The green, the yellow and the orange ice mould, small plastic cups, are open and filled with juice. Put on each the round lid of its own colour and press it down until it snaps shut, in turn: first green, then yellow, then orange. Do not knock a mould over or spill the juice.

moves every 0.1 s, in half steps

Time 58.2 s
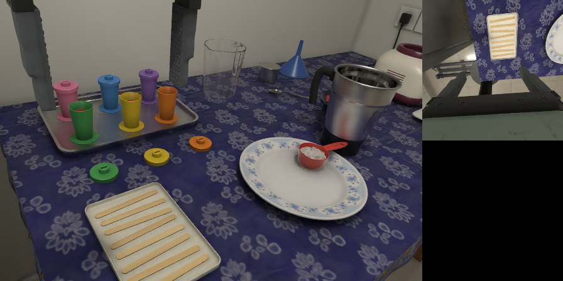C533 R482533316500600500581500558110e503430240

hold
B500497500
B500488500
B500476500
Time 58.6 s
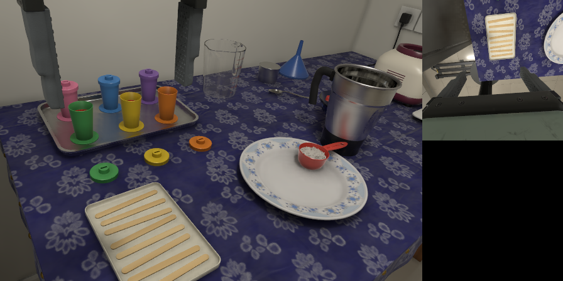C533 R485533318500600500581500558110e504430241

B500463500
B500453500
B500446500
B500441500
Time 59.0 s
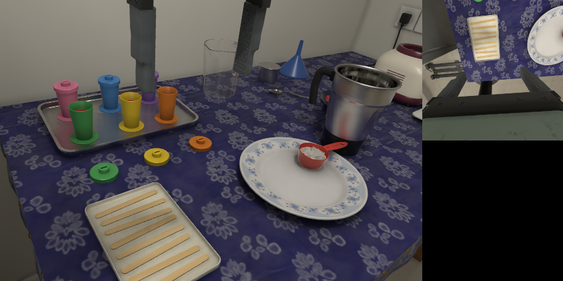C533 R502533330500600500581500558110e520430252

B500437500
B500436500
B500438500
B500442500
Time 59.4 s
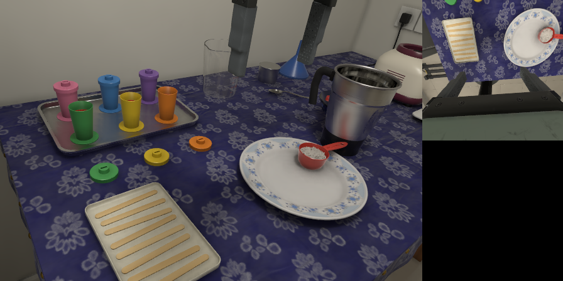C533 R525533347500600500581500558110e543430269

B501447500
B501455500
B499465500
B499476500
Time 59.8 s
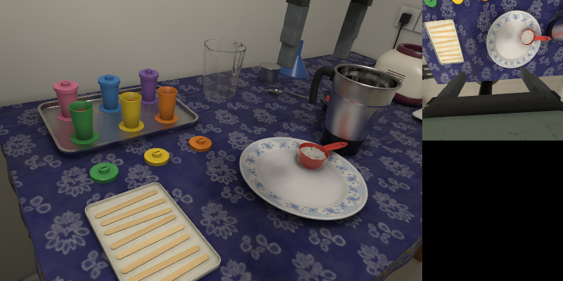C533 R540533357500600500581500558110e559430281

B501488500
hold
hold
hold
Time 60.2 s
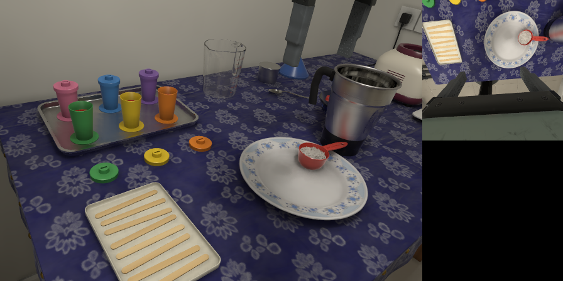C533 R541533358500600500581500558110e562430283

hold
hold
R497502499
R484508503
R465514505501500502500
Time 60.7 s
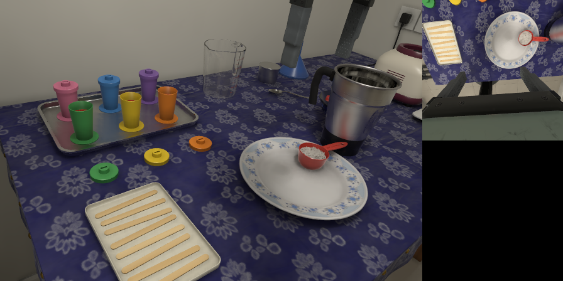C533 R540534359500600500581500558110e561430283

R443524505503500501500
R424532507503500503494
R413538510503500503500
R411540511503500503487
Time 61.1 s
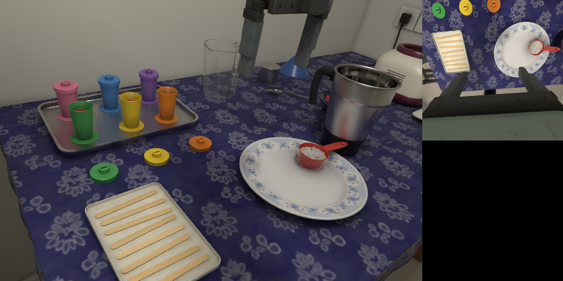C533 R524540360498600502581500558104e555432289

R408540510505500502500
R406540511506500504487
R406542511
R408544510503500503487
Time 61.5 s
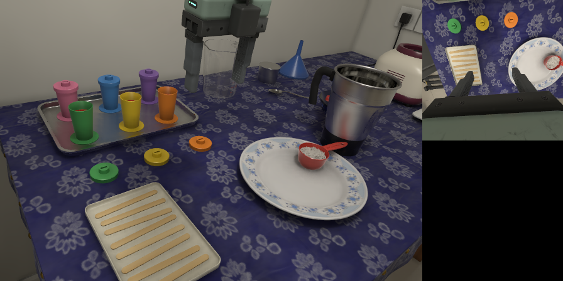C533 R504549363497600505581500558078e544437297

R410546509504500505500
R410546509504500505488
R413548510503500503500
R413552510505498502489
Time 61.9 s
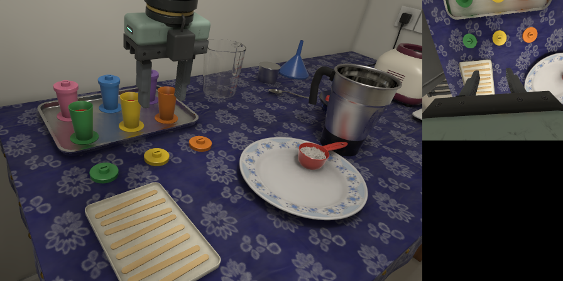C533 R484560365495600507582500558053e531446304

R414554509506498504500
R419558509504500505500
R429562507504500505500
R440562507
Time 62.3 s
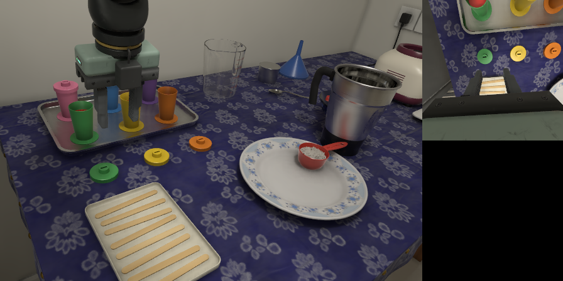C533 R466573367492599511581500558042e518457309

R457556506503500503500
R473550503
R489536500
R498524501501500502500
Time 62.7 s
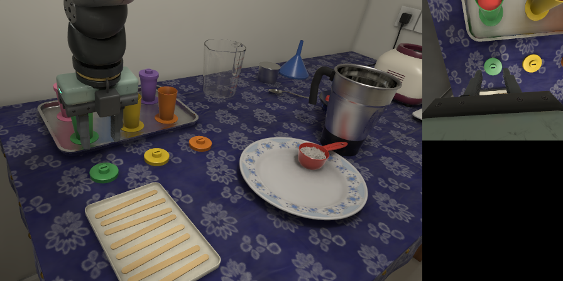C533 R460584368492599512581500558042e511465312

R500512500
hold
hold
hold
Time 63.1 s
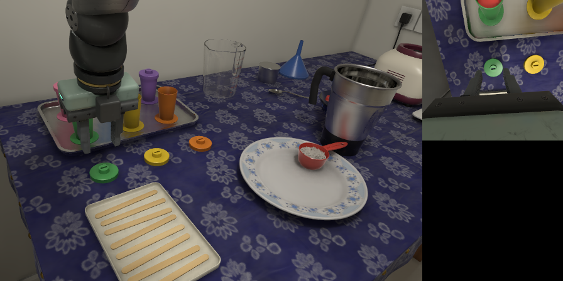C533 R460585368491599512581500558042e511466313

R501514502
R501528502
R501540502
R500544500
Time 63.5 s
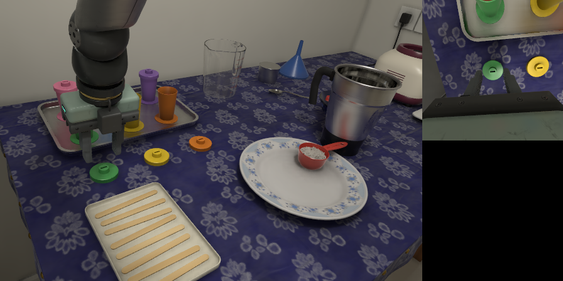C533 R460592368491599512581500558042e510469314

R500542500
R500532500
R500520500
R500508500
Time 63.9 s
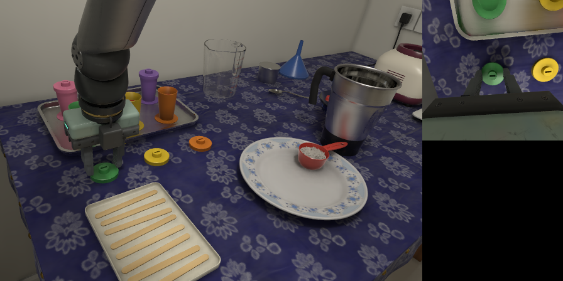C533 R460598368491599512581500558042e507473317

R500502500
R500502500502500499460
R500502500502500499460
R500500500500500500465
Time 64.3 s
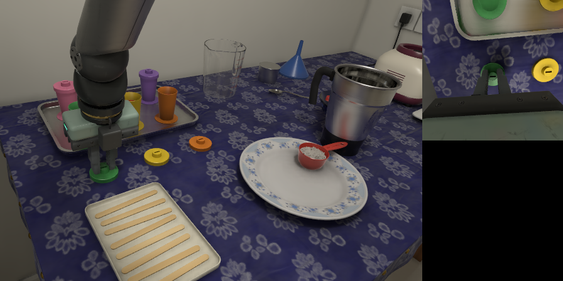C533 R460598368491599513581500558017e507473316

hold
R500498500
R500484500
R500464500
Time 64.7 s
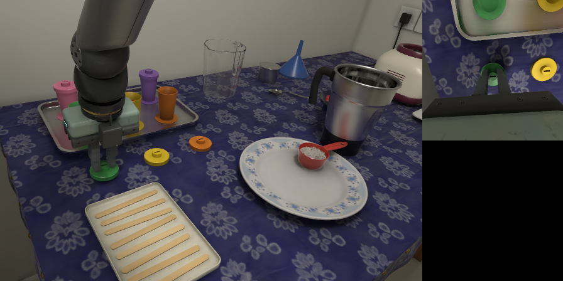C533 R460596368491599513581500558017e508472316

R500440500
R497422503
R491412515
R482412528
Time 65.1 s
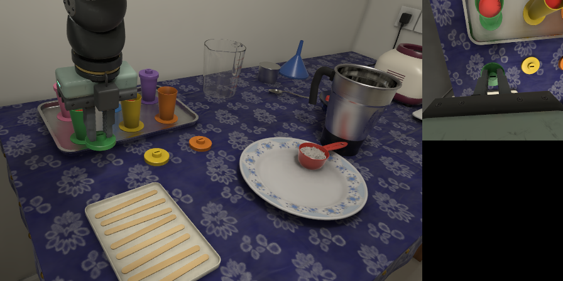C533 R458578370491599513581500558017e512464312

R467428549
R456450568
R451476576
R451494576
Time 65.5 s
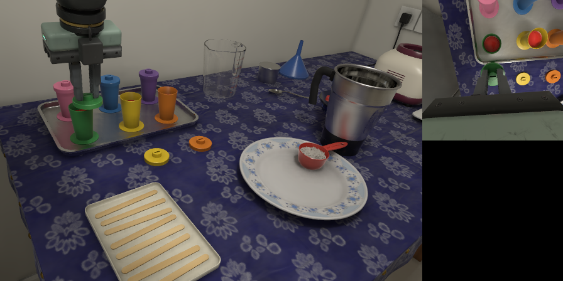C533 R449569385491599512581500558017e511470317

R457502567
R464502553
R474500535
R484502524
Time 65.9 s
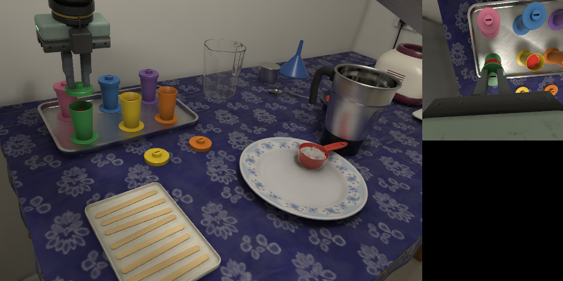C533 R442569395491599513581500558017e507484324

R492502512
R497500503
hold
hold
R501514497
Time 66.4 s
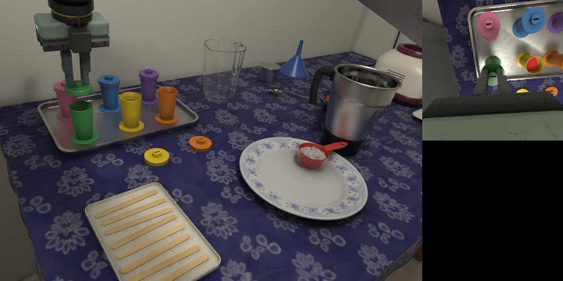C533 R441569396491599513581500558017e506486325

R501528497
R499534498
R499532498
R500526500
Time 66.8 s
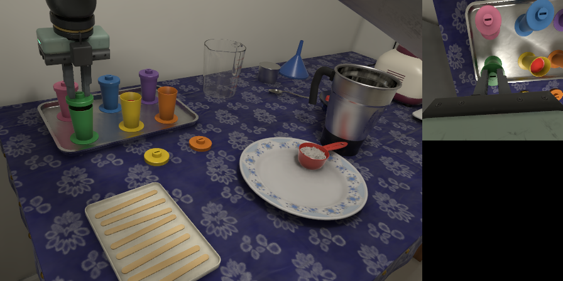C533 R442576395491599513581500558017e505489326

R500522500
R502520499
R502518499
R500518500
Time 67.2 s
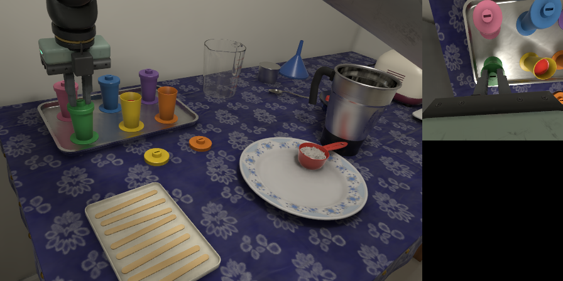C533 R442580395491599513581500558017e505490326

R500524500
hold
hold
R502514499
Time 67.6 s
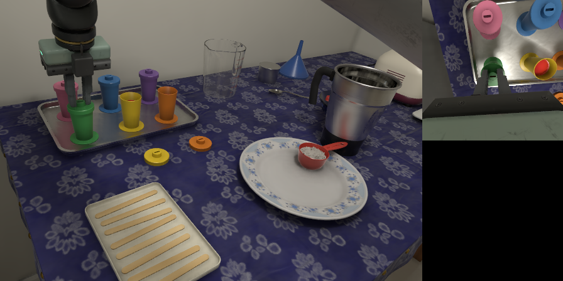C533 R441580396491599513581500558017e505491326

R502506499
R502498499
R502494499
R500494500
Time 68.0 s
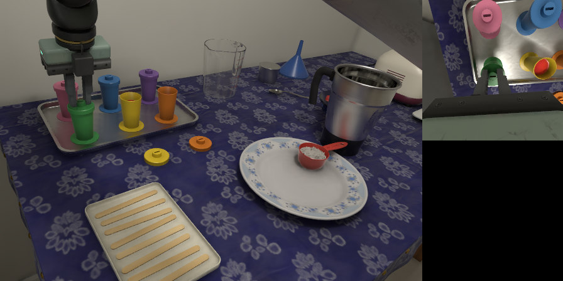C533 R442579395491599513581500558017e505490326

hold
hold
R500502500
R500506500
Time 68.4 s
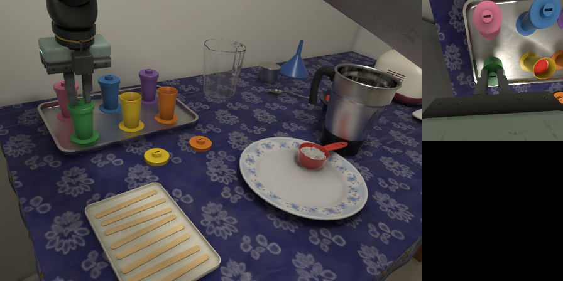C533 R442579395491599513581500558017e505490326

hold
R500500500500500500525
hold
hold
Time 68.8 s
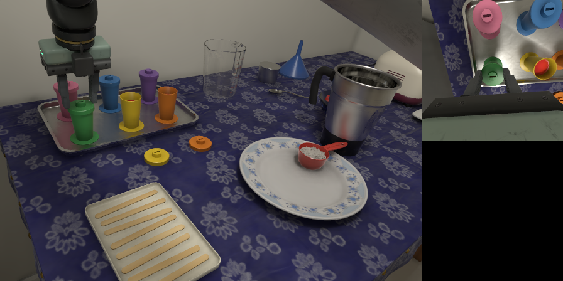C533 R442580395491599513581500558042e505490326

hold
R500498500
R500486500
R505472498
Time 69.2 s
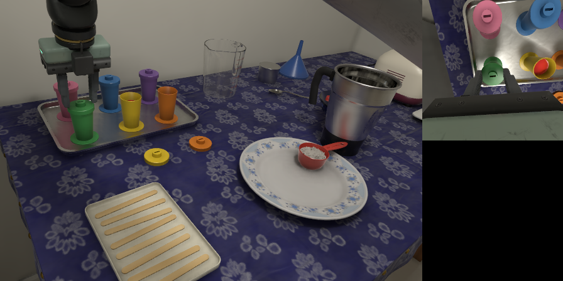C533 R442579395491599513581500558042e505490326

R529462492
R554460485
R578470479
R594490474
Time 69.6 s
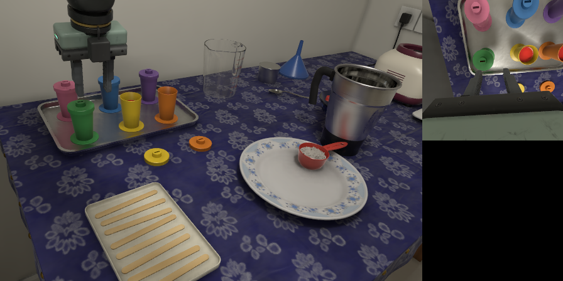C533 R452571392491599513581500558042e512475323

R599502472
R599508472
R592524475
R580538478
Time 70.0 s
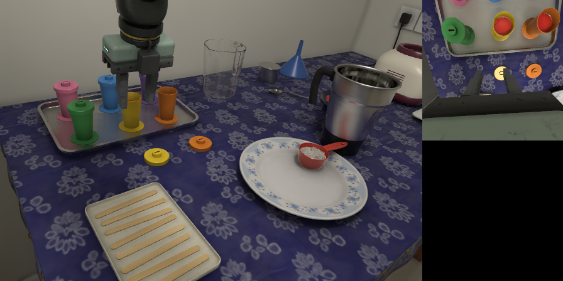C533 R474573386491599513581500558042e522462320

R556548484
R531552491
R512544497
R504530498
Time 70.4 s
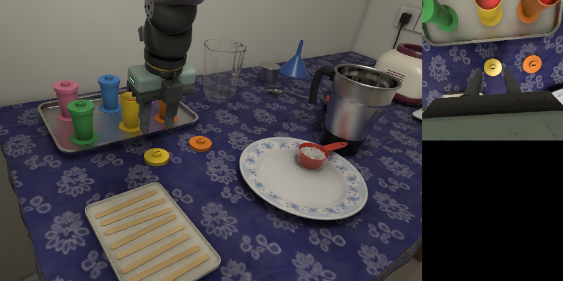C533 R482584384491599513581500558042e524463323

R500514500
hold
R500500500
hold
R500502500
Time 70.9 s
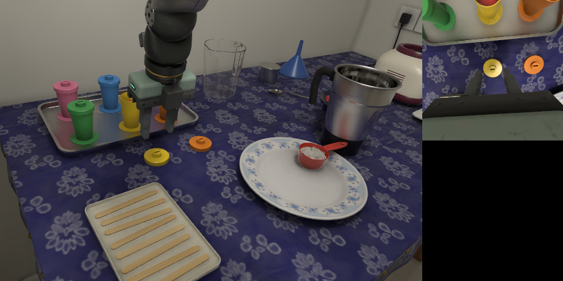C533 R482586384491599513581500558042e524464323

R500512500
R500526500
R500538500
R500544500
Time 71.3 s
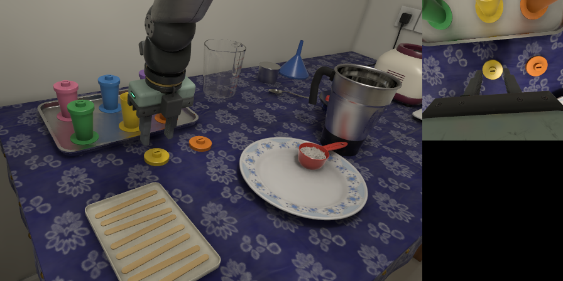C533 R482591384491599513581500558042e522467325

R500540500
R500530500
R500518500
R500510500
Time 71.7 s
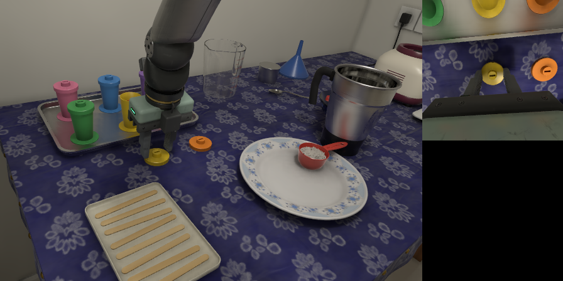C533 R482598384491599513581500558042e521471327

hold
hold
R500498500500500500460
R500500500500500500460
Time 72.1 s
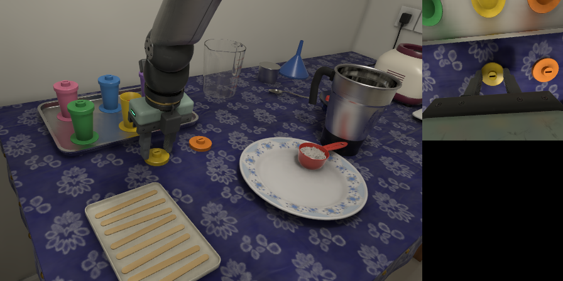C533 R482598384491599513581500558029e520471328

R500500500500500500472
hold
R500498500
R500484500
R500464500
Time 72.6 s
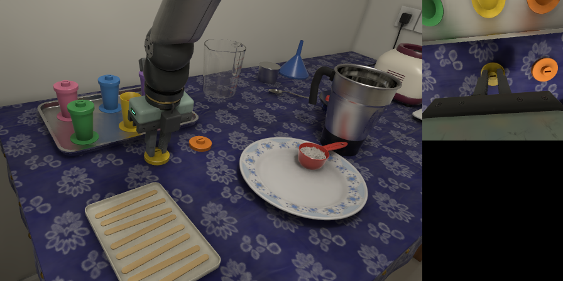C533 R482597384491599513581500558017e521471327

R500440500
R497422503
R490410513
R480410529
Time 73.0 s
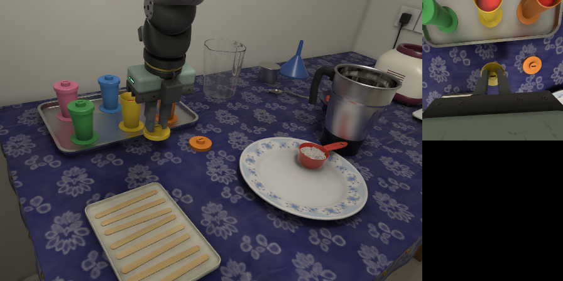C533 R481581385491599513581500558017e524462322

R465428550
R454452568
R449478577
R451494576
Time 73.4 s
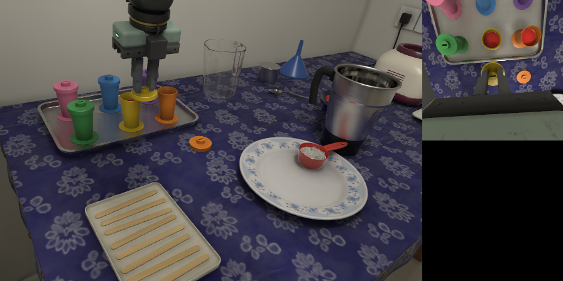C533 R472569399491599512581500558017e522468326

R457502567
R464504553
R474502535
R482500523
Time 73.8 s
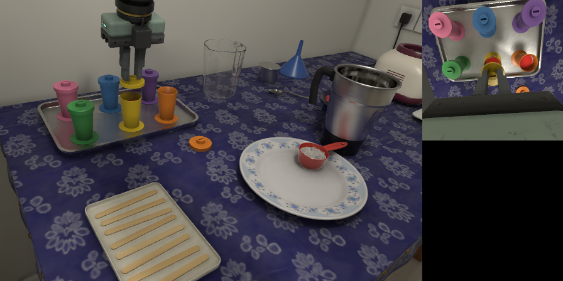C533 R464569411491599512581500558017e518482333

R492500512
hold
R500500500
hold
hold
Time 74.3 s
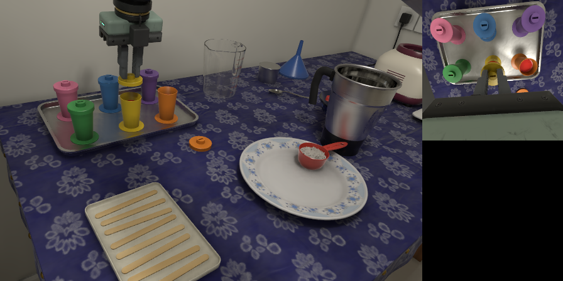C533 R463569412491599513581500558017e518484334

hold
R500514500
R500528500
R500534500
